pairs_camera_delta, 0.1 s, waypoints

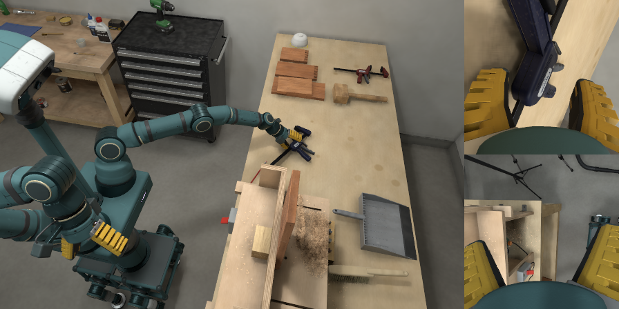R -286 209 659, 24 84 48, -96 14 24, 83. L 303 -60 1540, 76 49 41, 62 -40 -67, 60. Camera 2137, 0 -62 -78

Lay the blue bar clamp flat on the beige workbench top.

R: position x=-1 y=+0 z=+0 rotation rx=-0.2 ry=-0.1 rz=-0.1 grip=+1 | L: position x=-19 y=-4 z=+1 rotation rx=-0.4 ry=+0.1 rz=-0.2 grip=-2
